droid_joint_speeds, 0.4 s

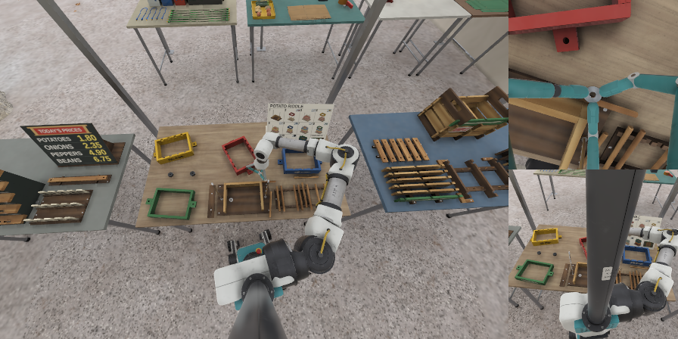R joints 98 47 -110 98 -88 71 -17, 522 -171 51, 0 3 -100, -38 -92 -3, 16, tips 0 -13 166, 13 8 167, -13 7 167. Torso joints 309. Base. Camera 97 -23 1053, 42 -11 -90, -26 -97 0

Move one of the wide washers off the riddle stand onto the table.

[-0.19, -0.04, -0.07, -0.35, 0.01, -0.19, -0.55, 0.99, 0.000, 0.000, 0.000, 0.000, 0.000, 0.000, 0.000, 0.000, 0.000, 0.002, 0.000, 0.000, 0.000]
